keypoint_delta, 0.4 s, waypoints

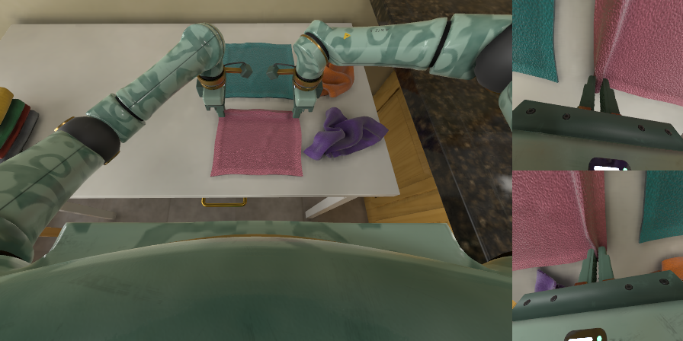R 123 482 378, 1 100 1, 0 -1 100, 6. L -107 483 383, 0 100 2, 0 2 -100, 10. Base. Head 0 69. Camera 1291, 0 93 36, 100 0 0

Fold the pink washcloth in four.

R499451461500502516500497524 L499449463500501524500498515 B500500500
